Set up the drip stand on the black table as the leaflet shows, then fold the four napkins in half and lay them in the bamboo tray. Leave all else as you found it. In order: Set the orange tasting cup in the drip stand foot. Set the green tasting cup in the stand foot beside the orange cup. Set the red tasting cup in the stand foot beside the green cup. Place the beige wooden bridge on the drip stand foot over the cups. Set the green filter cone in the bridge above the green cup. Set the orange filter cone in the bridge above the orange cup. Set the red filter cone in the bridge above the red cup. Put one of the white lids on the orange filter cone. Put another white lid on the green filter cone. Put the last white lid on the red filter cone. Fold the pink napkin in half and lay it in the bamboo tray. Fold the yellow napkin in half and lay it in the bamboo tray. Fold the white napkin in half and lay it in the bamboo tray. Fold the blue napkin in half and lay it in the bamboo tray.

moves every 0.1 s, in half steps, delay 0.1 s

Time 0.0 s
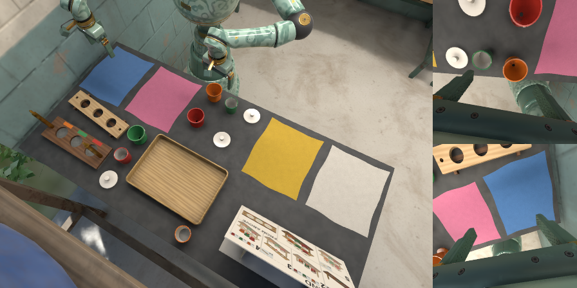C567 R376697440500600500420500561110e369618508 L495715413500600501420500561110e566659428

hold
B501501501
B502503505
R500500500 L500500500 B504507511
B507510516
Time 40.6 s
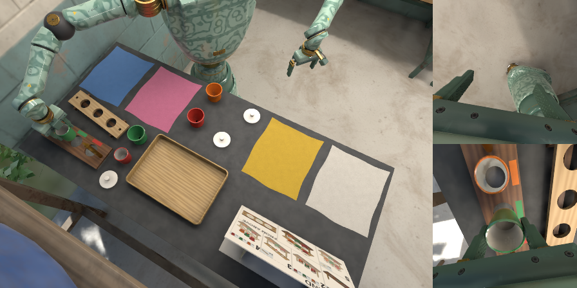C567 R335736361500600500547500588057e361656424 L590740444500600501407500464110e619674510

R502514498500502500497
R502502500500500500497
R502498502500500500497
hold
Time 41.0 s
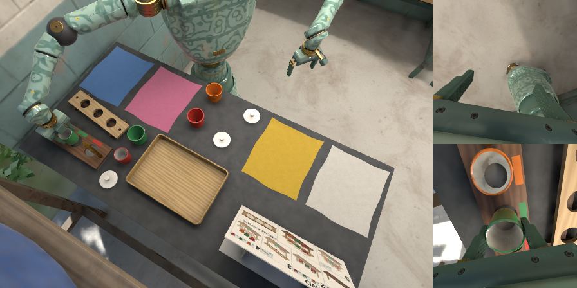C567 R335740361500600500548500588057e362657422 L590740444500600501407500464110e619674510

hold
hold
R500502500
R500506500
R500510500
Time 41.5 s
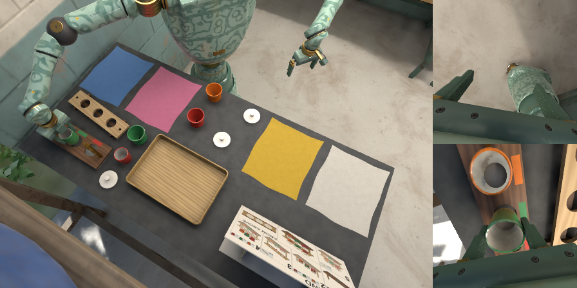C567 R335740361500600500548500588057e362657422 L590740444500600501407500464110e619674510

R502510500
R502510500
R502508502
R500508502
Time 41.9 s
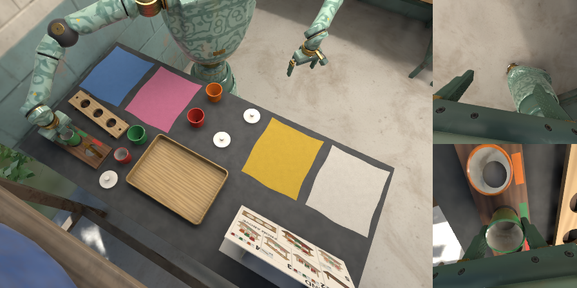C567 R335743361500600500548500588057e363658421 L590740444500600501407500464110e619674510

R500510500
R500510500
R500506500
R500506500
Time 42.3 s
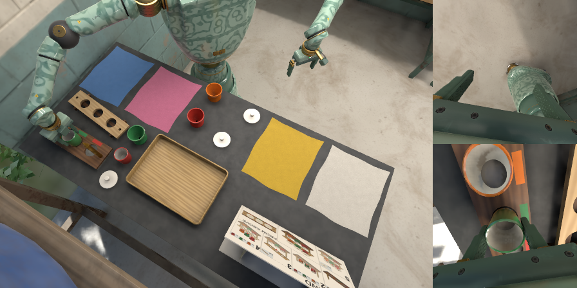C567 R335745361500600500548500588057e363659420 L590740444500600501407500464110e619674510

R500506502
R500506502
R500506500
R500506500
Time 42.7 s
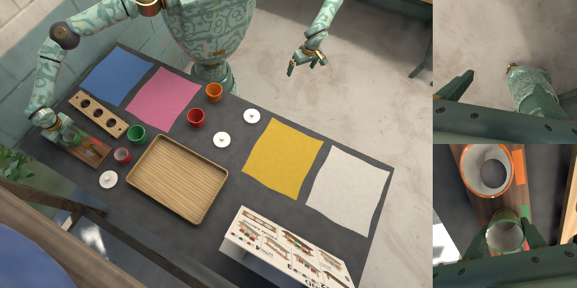C567 R335747361500600500548500588057e364659419 L590740444500600501407500464110e619674510

R500506500
hold
R500498500
hold
